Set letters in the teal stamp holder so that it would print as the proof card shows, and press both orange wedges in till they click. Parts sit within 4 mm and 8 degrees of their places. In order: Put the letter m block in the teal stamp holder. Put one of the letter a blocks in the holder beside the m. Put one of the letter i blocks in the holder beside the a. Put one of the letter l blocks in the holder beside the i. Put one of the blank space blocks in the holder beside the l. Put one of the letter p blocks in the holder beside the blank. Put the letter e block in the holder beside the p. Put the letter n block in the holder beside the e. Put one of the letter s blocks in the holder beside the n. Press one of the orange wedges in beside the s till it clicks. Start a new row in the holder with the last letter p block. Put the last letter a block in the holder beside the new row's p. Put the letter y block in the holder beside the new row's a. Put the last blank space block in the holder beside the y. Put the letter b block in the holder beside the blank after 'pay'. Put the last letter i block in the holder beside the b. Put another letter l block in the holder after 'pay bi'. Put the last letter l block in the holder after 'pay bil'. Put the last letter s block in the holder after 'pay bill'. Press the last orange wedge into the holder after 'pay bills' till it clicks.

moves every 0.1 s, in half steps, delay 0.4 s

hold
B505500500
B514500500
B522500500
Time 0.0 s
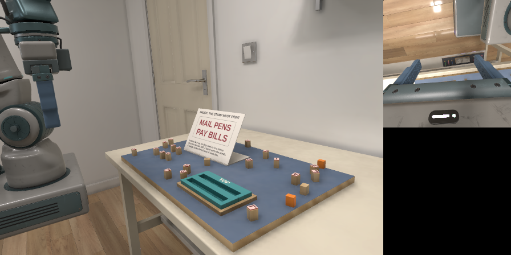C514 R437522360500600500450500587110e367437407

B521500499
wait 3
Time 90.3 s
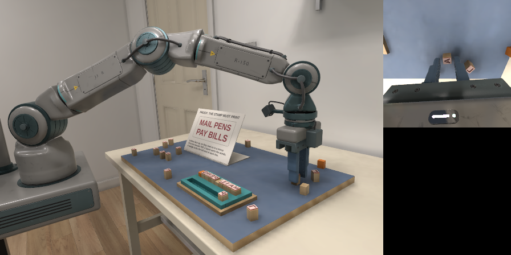C514 R558570388500600500578500563016e478490417

R500466498
R495454497500492498500
R487454497500480500500
R476462493500458500500
R465472490500436500500
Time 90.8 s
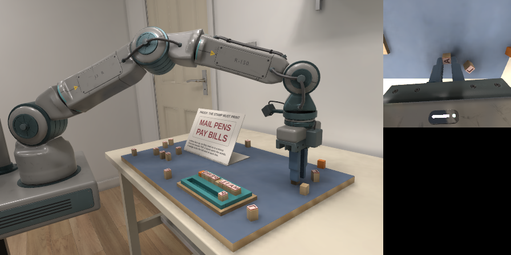C514 R558569388499600500578500563016e478489417

R454480486500420500500
R448486487500412500500
R447490486500408500500
R447494486500406498500
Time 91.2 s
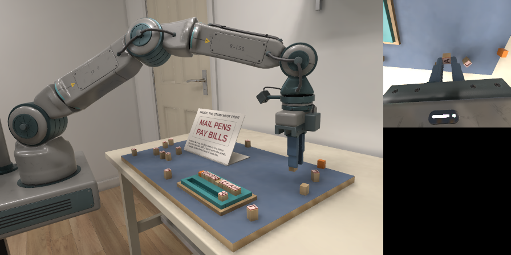C514 R556560387500600500567500574016e475483416

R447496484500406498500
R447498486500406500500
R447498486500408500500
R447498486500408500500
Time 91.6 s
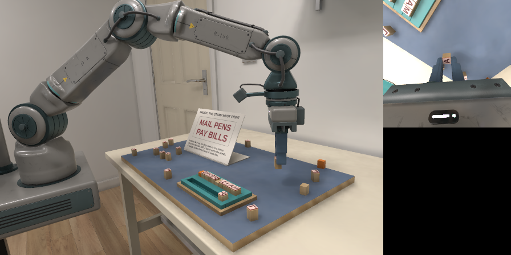C514 R546557385500600500512500599016e467472413

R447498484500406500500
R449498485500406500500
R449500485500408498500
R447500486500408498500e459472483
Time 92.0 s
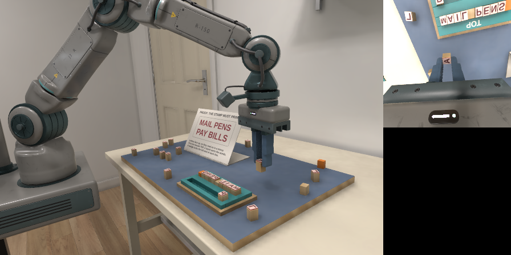C514 R535557382500600500448500585017e458463408

R447502484498408500500
R449504485498410500500
R454506486500418500500
R458510489500428500500
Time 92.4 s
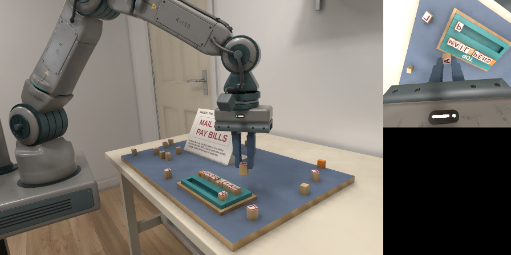C514 R524557379500600500406500535016e450457403

R470516493500446500500
R478520495500462500500
R489522496500480500500
R496522499500492500500
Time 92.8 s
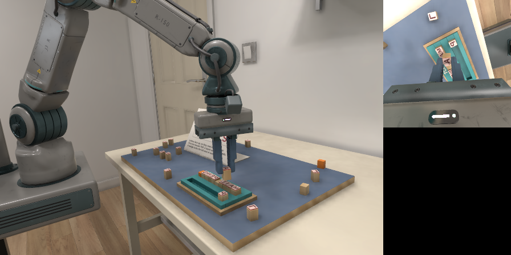C514 R513557375500600500404500473016e442452399

R500516500
R500508500
hold
hold
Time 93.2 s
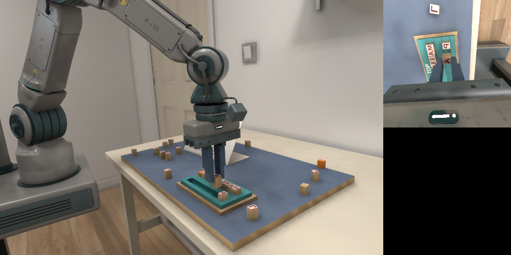C514 R509561374500600500416500445016e440452396

R500502500
R501504498
R501508498
R501510498
R501512498
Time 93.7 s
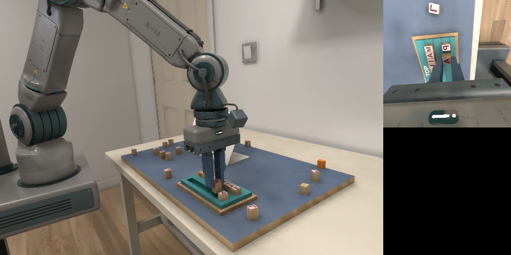C514 R509563374500600500417500445016e441452395

R501512498
R503512497
R501510498
R501510498
